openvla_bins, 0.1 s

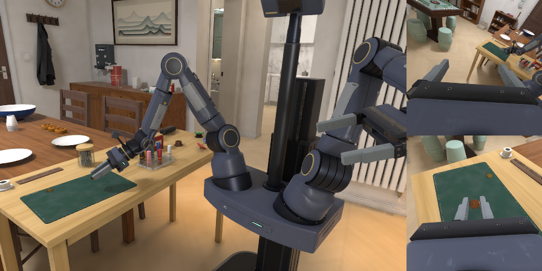R -406 146 961, -77 58 -26, -52 -34 78, 24. L 244 9 471, -96 23 18, 6 -46 89, 110. Base. Camera 495, 4 -96 -29

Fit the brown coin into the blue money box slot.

130 115 136 139 118 125 42 128 128 128 128 128 128 255 128 128 128
